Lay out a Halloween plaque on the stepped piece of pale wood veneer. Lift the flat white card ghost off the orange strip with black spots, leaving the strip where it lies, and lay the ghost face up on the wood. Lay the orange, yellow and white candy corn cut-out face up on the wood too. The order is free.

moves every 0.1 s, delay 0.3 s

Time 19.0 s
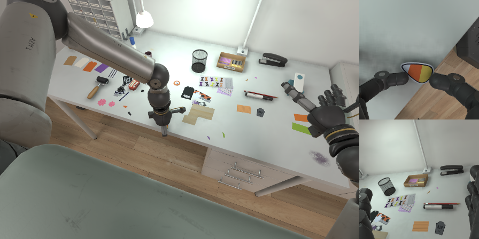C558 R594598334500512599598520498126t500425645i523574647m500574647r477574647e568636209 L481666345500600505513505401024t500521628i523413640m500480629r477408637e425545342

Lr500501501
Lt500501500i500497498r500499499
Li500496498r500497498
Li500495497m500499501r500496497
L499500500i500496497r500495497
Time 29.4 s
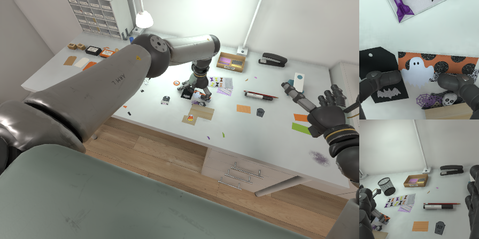C558 R594598334500512599598520498126t500425645i523574647m500574647r477574647e568636209 L520668390500600501582500443043t500532629i523398630m500471630r477400632e478566334

L498498499m500499501
L497498498r500497497
hold
L497498497r500499499
L497500497
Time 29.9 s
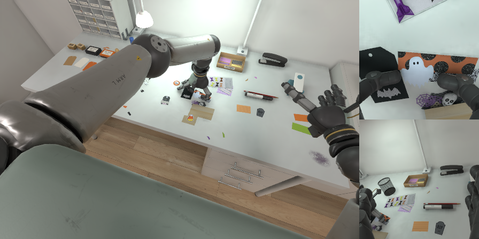C558 R593598334500512599598520498126t500425645i523574647m500574647r477574647e568636209 L520668390500600501582500443043t500531629i523397629m500470631r477398630e478566334

L498502499
hold
L499501498
Lt500501500
hold
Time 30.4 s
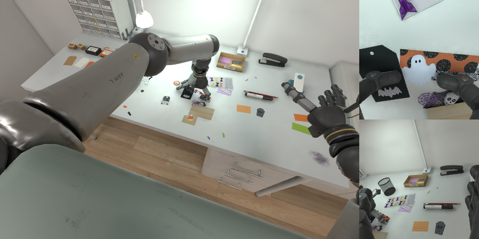C558 R594598334500512599598520498126t500425645i523574647m500574647r477574647e568636209 L519668390500600501582501443043t500531629i523397629m500470630r477397629e477566335

hold
hold
Lt500501501
hold
hold
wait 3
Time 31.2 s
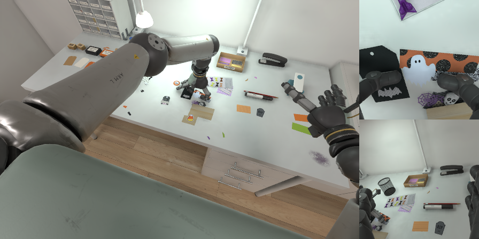C558 R594598334500512599598520498126t500425645i523574647m500574647r477574647e568636209 L519668390500600501582500443044t500532629i523397629m500470630r477397629e477566335

hold
Lm500499501
hold
hold
hold
hold
hold
Lt500502501
hold
Lm500498502
hold
hold
Lt500501501
hold
hold
hold
hold
hold
hold
Lm500498501
hold
hold
Lt500500501
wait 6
Lm500499501
hold
hold
Lt500501501
hold
hold
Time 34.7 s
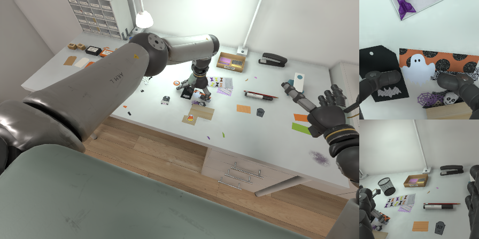C558 R594598334500512599598520498126t500425645i523574647m500574647r477574647e568636209 L519668390500600501582500443044t500532629i523397629m500470631r477397629e477566335

hold
Lt500496500m500503500
Lt500494500m500505500
L498501498m500505500
Lm500505500
Lt500497500m500505500
hold
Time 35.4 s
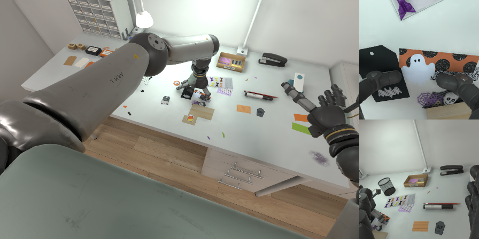C558 R594598334500512599598520498126t500425645i523574647m500574647r477574647e568636209 L519668390500600501582500443038t500529629i523397629m500472630r477397629e477566335

Lt500501500i500501501r500501501
Lt500499499i500505504m500505498r500505504
Li500506505r500506505
Lt500497499i500506505m500505498r500506505
Li500506505r500506505
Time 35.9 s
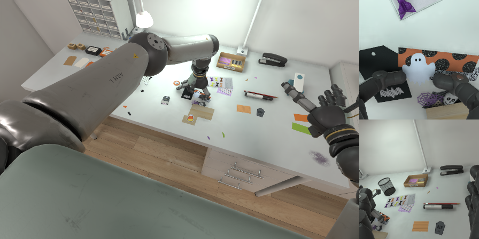C558 R594598334500512599598520498126t500425645i523574647m500574647r477574647e568636209 L519668390500600501582500443031t500526629i523397629m500477630r477398629e477566335

hold
Lt500496499i500506505m500505498r500506505
L499499498
L499498498t500497499i500506505m500504499r500506505
L500496498i500504503r500504503
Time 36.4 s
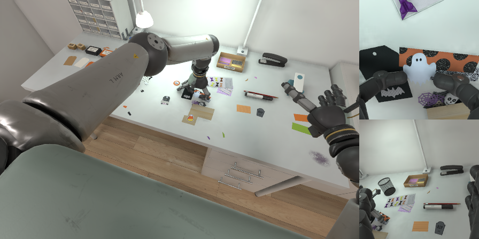C558 R594598334500512599598520498126t500425645i523574647m500574647r477574647e568636209 L519668390500600501582501443031t500527629i523403634m500478630r477402633e477566335

L500493498i500502501
L499491498r500500499
L498489498
L498489498i500503501
L498493499i500504502r500496497
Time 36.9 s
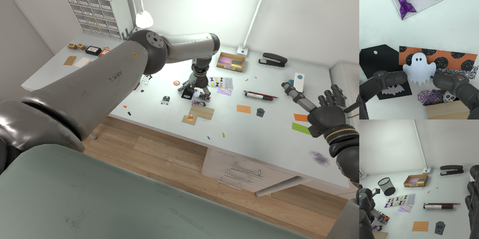C558 R594598334500512599598520498126t500425645i523574647m500574647r477574647e568636209 L519667390500600501582501443030t500526629i523407637m500478630r477408638e476564335

Lr500495496
hold
hold
L501498491500498500500
L503497483500496500500
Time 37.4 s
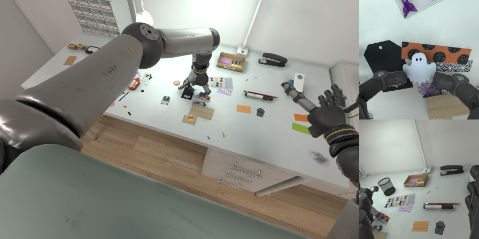C558 R594598334500512599598520498126t500425645i523574647m500574647r477574647e568636209 L519663390500600501582500443030t500526629i523411639m500478630r477410639e474561337

L506497475500494500500
L508497468500493500500
L508498465500492501500
L509499466499492501500
L509502468499493500500
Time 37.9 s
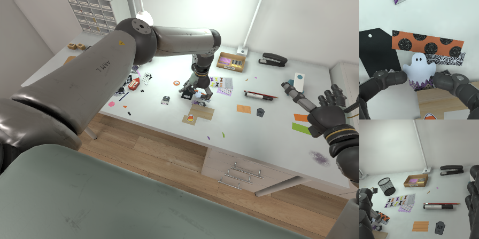C558 R594598334500512599598520498126t500425645i523574647m500574647r477574647e568636209 L521663384500600501585500448030t500526629i523411639m500478630r477410639e470559339

L507504472500494500500
L505505478500495500500
L503505486499496500500
L501504493
L500501497
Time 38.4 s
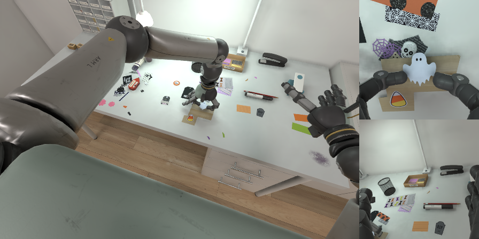C558 R594598334500512599598520498126t500425645i523574647m500574647r477574647e568636209 L526663367499600500591501460030t500526629i523411639m500478630r477410639e465560340

L499499499
hold
hold
hold
hold
L500500500
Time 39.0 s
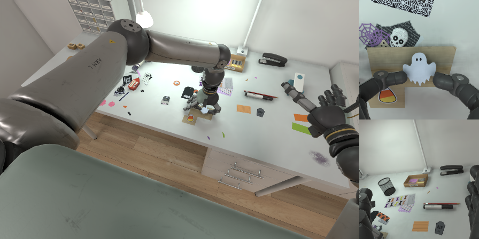C558 R594598334500512599598520498126t500425645i523574647m500574647r477574647e568636209 L527665363499600499593501463030t500526629i523411639m500478630r477410639e466561340

L500500500501500500500
L499499500
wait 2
L499500498
L499501496500501500500
L498502494501502501500
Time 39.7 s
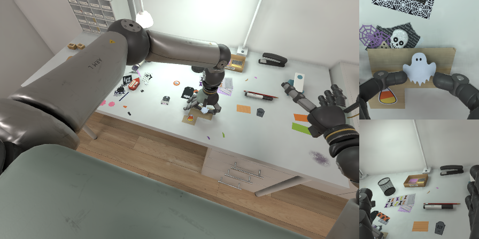C558 R594598334500512599598520498126t500425645i523574647m500574647r477574647e568636209 L527665364499600500593502463030t500526629i523411639m500478630r477410639e466561340

L498502495
L499503497
L499503499
L499502500
L499501500
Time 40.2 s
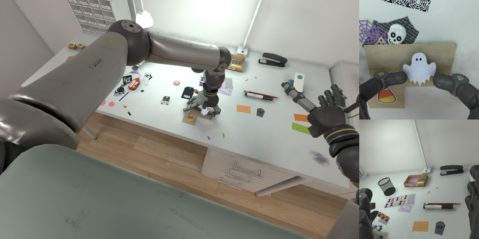C558 R594598334500512599598520498126t500425645i523574647m500574647r477574647e568636209 L527666362498600501592503461030t500526629i523411639m500478630r477410639e466562340

L499501499
L499501499
L499499499
hold
hold
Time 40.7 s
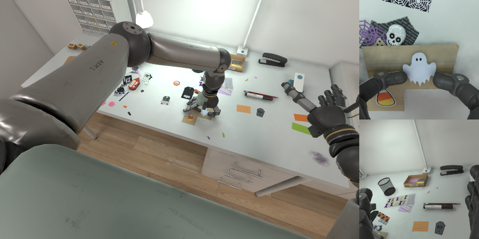C558 R594598334500512599598520498126t500425645i523574647m500574647r477574647e568636209 L527667362497600501592503461030t500526629i523411639m500478630r477410639e466562340

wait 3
Lt500498499i500498499m500503499r500496497
L499501500t500501500i500494497m500498500r500489491
Lt500505501i500491494m500493500r500492494
L499500499t500507501i500489492m500491500r500490492
Lt500506500i500494495m500491500
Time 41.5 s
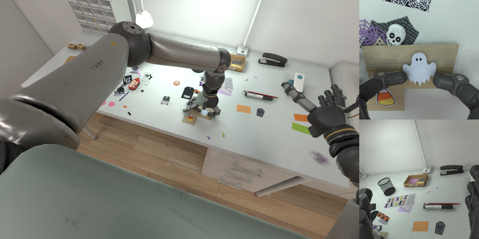C558 R594598334500512599598520498126t500425645i523574647m500574647r477574647e568636209 L527667362497600501592503461030t500526629i523408637m500478630r477408638e466562340

Li500494494m500494500r500494495
Li500496496m500496500
Lt500503502i500498498m500499500
Ri500499499m500499499r500507497 Lt500500501i500499499m500505499r500501500
Ri500492502m500492502r500518491 Lt500497500i500502502m500508498r500505504
